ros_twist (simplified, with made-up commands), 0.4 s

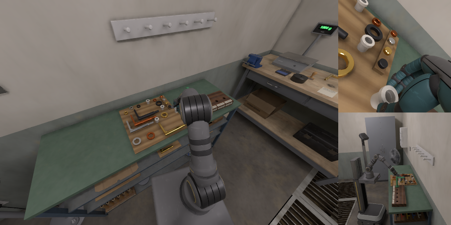R 581 -70 84, 0 0 -100, 100 2 0, 25, tips 12 19 105, 18 57 105, 3 57 106. Base. Camera 17 138 688, 65 -18 -73, -26 -97 0

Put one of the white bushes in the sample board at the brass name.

twist: {linear: {x: -0.151, y: -0.149, z: 0.027}, angular: {x: 0.00, y: -0.02, z: 0.19}}
gripper: {position: 0.010}
thumb: {thumb_x: 0.000, thumb_y: 0.013, thumb_z: -0.004}
index: {index_x: -0.001, index_y: -0.006, index_z: 0.000}
middle: {middle_x: 0.002, middle_y: -0.004, middle_z: -0.001}
cmd_vel: {linear: {x: 0.000, y: 0.000}, angular: {z: 0.000}}
